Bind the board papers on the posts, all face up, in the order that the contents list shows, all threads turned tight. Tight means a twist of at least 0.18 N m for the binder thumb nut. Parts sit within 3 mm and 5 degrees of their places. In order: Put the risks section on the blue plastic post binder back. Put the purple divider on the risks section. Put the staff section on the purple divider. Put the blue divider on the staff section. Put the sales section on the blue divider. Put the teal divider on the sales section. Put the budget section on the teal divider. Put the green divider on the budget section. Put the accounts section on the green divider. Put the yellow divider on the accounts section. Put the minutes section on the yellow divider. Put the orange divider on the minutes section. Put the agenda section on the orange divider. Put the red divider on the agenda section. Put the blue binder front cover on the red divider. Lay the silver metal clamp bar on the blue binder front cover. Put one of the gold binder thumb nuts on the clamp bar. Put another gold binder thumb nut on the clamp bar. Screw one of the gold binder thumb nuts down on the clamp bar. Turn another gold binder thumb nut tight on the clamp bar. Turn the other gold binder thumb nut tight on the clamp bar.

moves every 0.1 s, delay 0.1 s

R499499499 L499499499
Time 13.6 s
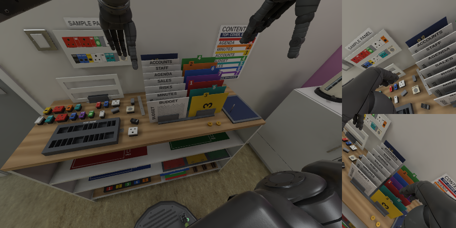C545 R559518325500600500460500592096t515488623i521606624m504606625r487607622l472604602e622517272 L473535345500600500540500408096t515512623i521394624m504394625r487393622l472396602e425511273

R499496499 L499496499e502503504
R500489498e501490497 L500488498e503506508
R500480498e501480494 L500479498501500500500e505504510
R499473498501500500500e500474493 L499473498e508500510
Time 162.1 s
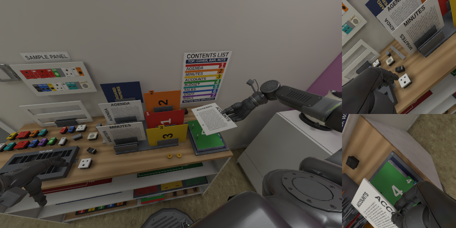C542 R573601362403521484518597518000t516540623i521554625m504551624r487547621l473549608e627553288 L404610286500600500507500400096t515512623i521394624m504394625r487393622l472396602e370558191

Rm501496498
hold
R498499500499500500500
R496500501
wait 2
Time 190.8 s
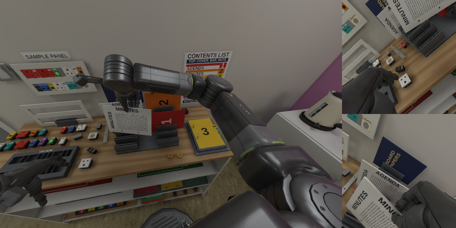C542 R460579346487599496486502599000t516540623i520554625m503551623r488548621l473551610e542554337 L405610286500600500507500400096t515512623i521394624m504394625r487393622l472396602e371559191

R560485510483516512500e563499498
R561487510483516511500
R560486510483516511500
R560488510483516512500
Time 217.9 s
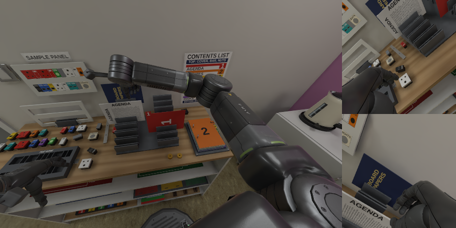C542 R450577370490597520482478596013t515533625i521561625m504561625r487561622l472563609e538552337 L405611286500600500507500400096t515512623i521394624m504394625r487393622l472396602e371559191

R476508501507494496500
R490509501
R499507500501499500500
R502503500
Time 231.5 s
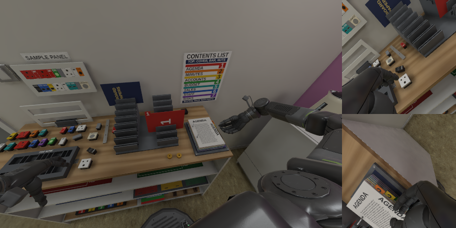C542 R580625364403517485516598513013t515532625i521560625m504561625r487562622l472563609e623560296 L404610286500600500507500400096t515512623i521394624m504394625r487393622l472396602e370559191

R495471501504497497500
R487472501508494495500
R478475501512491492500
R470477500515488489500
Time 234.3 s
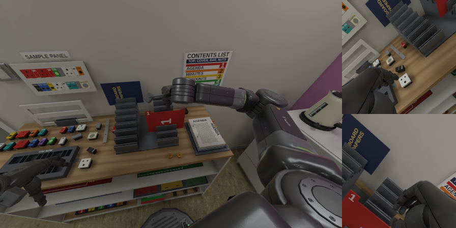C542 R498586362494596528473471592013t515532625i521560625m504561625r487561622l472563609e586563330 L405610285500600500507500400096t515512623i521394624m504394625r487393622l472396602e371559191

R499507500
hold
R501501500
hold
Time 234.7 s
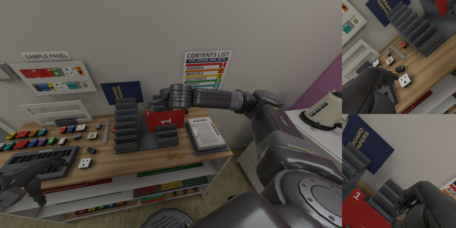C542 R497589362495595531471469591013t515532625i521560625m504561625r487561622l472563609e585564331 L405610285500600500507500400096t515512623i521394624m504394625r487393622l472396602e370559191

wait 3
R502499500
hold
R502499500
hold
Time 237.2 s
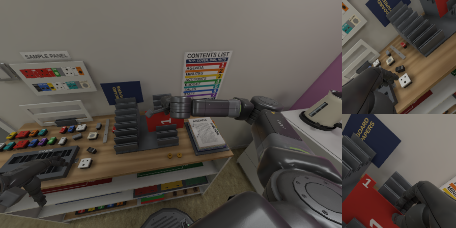C542 R498599362495595530471469591000t515542623i521555625m504553625r487552622l472552609e587569329 L405610285500600500507500400096t515512623i521394624m504394625r487393622l472396602e370559191

R501495500i499480490m501489494
R500490501499500500500
R500483501496500500500
R500476501492500499500m501490495
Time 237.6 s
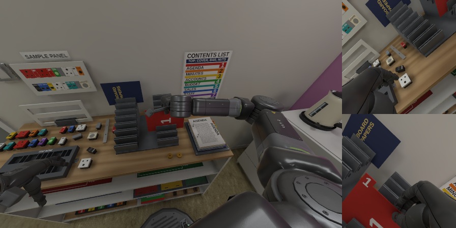C542 R498597362495595530471470591000t517543623i524555625m504553625r488551622l472552609e586569329 L405610285500600500507500400096t515512623i521394624m504394625r487393622l472396602e370559191

R500469502489500498500e494479505
R503466502487501499500
R507465502486503501500
R515473501486507503500
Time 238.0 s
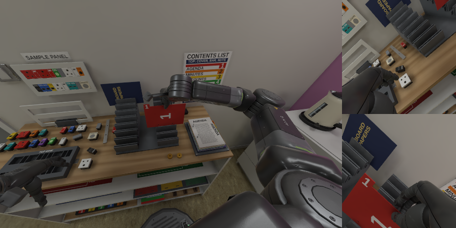C542 R498587362496599517471483594000t517543623i524555625m504552625r488550622l472552609e584562331 L405611286500600500507500400096t515512623i521394624m504394625r487393622l472396602e370559191

R523481502486510506500
R530492503486513509500
R535501503485516511500
R537507502484517511500
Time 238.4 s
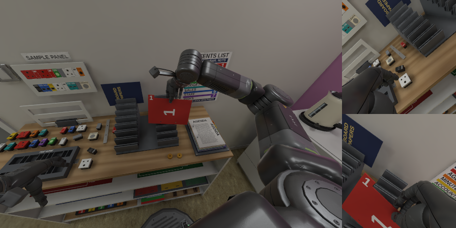C542 R505580362489599498483500599000t518543623i524555625m504552625r488550622l472552609e589559329 L405611286500600500507500400096t515512623i521394624m504394625r487393622l472396602e371559191

R537509502484517511500
R536509502484516511500
R535509503484516511500
R536510502484516511500
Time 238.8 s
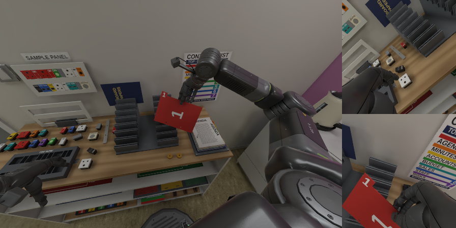C542 R519583362471594481505521598000t518543623i524555625m504552625r488550622l472552609e601561321 L404611286500600500507500400096t515512623i521394624m504394625r487393622l472396602e370559191

R536511502484516511500t502533481i495479490r500495497
R536511502484517511500
R535511501484517511500
R535512501484516511500
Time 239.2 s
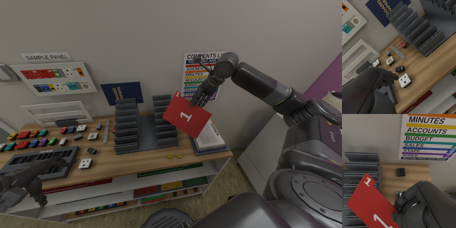C542 R533587363451582470521544587000t517543623i522555625m504552624r488549620l472552609e612561311 L404611286500600500507500400096t515512623i521394624m504394625r487393622l472396602e370559191

R535513501484516511500
R535513501484516511500m500492495r501498499
R535514500484517511500
R535514500484517511500
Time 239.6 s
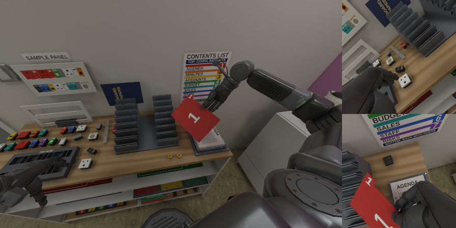C542 R546592363432565467530566569000t517543623i521555625m504551624r488548620l472552609e620559301 L404611286500600500507500400096t515512623i521394624m504394625r487393622l472396602e370559191

R535514500484516511500
R535514500484516511500t502533481i499478489m502492496r500499500
R534514500484516511500
R532513499485515510500
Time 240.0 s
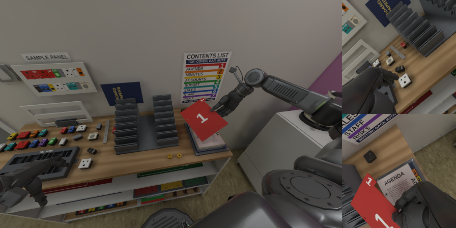C542 R559597363416546472531584544000t516543623i520555625m503551624r488548620l472552609e625555293 L404611286500600500507500400096t515512623i521394624m504394625r487393622l472396602e370559191

R528512499487513509500
R521509500490511507500e504500494
R513506500493507504500
R507502500496504502500
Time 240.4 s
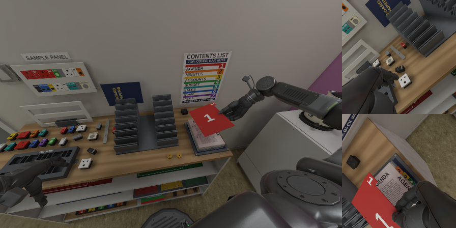C542 R571601363406530482526594523000t516543623i519555625m505552624r488548620l472552609e627553289 L404610286500600500507500400096t515512623i521394624m504394625r487393622l472396602e370559191

hold
hold
hold
hold
hold
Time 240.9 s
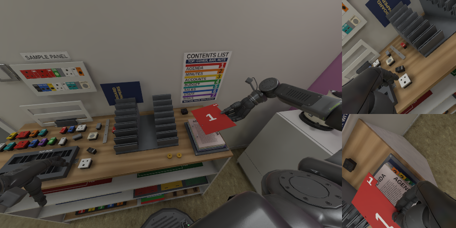C542 R573601363405528485525595518000t516543623i519555625m505552624r488548620l472552609e627552288 L404610286500600500507500400096t515512623i521394624m504394625r487393622l472396602e370559191

R497499500
R496499500
hold
Rt501533481m500493496
hold
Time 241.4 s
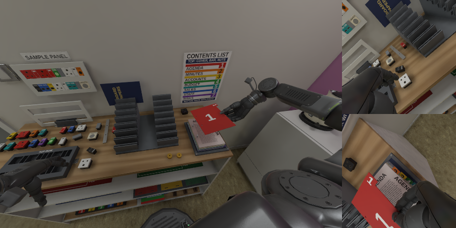C542 R572601363405528484525595518000t516543623i519555625m505552624r488548620l472552609e627553288 L404610286500600500507500400096t515512623i521394624m504394625r487393622l472396602e370559191

hold
R499503500501500500500
R498508500502500500500i500477488
R496515500504500499500
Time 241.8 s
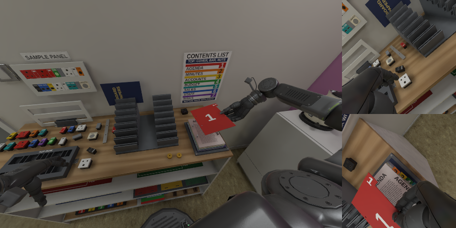C542 R572602363405528485525595519000t516543623i519555625m504552624r488548621l472552609e627553288 L404610286500600500507500400096t515512623i521394624m504394625r487393622l472396602e370559191

R495521499506500499500
R494523499507500498500i498479489r500498499
R495523499507501498500
R496518500505501499500
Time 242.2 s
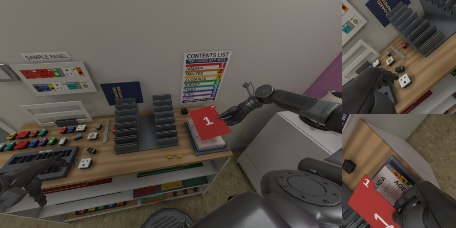C542 R570610362406530486526593526000t516543623i522555625m504552624r488550621l472552609e627552287 L404610286500600500507500400096t515512623i521394624m504394625r487393622l472396602e370559191

R497511500504501499500
R498505500
hold
hold
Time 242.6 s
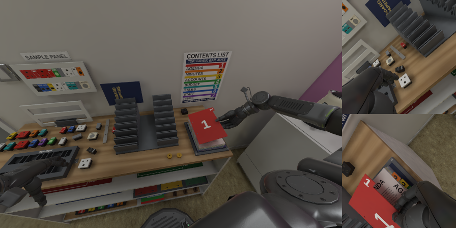C542 R569615362406532489528591531000t516543623i521555625m504552624r488550621l472552609e627552287 L404610286500600500507500400096t515512623i521394624m504394625r487393622l472396602e370559191

hold
R499502499498500501500
R500505498497500501500
R500507499
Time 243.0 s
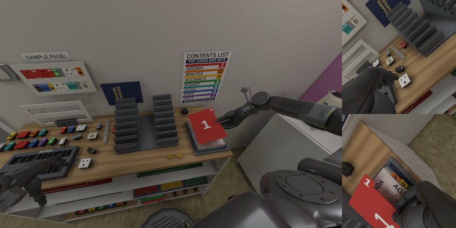C542 R569616362406532489528591530000t516543623i521555625m504552624r488550621l472552609e627552287 L404610286500600500507500400096t515512623i521394624m504394625r487393622l472396602e370559191

R500506500
R500504501
R501502501
R502501501
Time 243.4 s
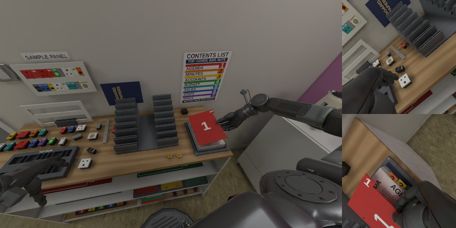C542 R570618362406531489527592529000t516543623i521555625m504552624r488550621l472552609e627553288 L404610286500600500507500400096t515512623i521394624m504394625r487393622l472396602e370559191

R502501501499500500500
R502502501499500501500
R501504501498500502500
R501509501498500505500
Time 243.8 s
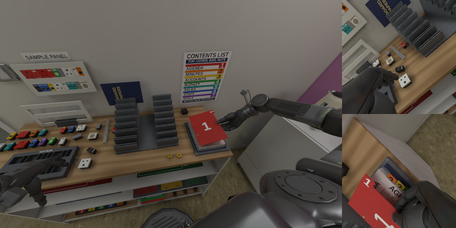C542 R571619362406531488527592528000t516543623i521555625m504552624r488550621l472552609e627553288 L404610286500600500507500400096t515512623i521394624m504394625r487393622l472396602e370559191

R500513501497500507500
R500514501497500507500
R499511501497500505500
R499505500498500501500
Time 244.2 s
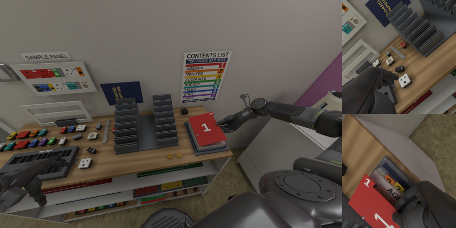C542 R571624362403523487519595525000t516543623i521555625m504552624r488550621l472552609e625556291 L404610286500600500507500400096t515512623i521394624m504394625r487393622l472396602e370559191

R498501500499500498500
hold
hold
hold
